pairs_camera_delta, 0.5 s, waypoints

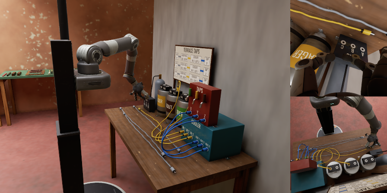R 4 22 1941, 54 76 37, -55 -2 84, 19, tips 0 -22 158, 30 125 157, 0 20 160, -30 125 157. Base. Camera 696, 2 -96 -28

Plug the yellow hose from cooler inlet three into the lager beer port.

position x=-29 y=+52 z=+60 rotation rx=+18.2 ry=+11.2 rz=+10.5 thumb thumb_x=+0 thumb_y=+0 thumb_z=+1 index index_x=+0 index_y=+1 index_z=-1 middle middle_x=+0 middle_y=+1 middle_z=+0 ring ring_x=+0 ring_y=-1 ring_z=+0 | base forward=+0 left=+0 turn_left=+0.0
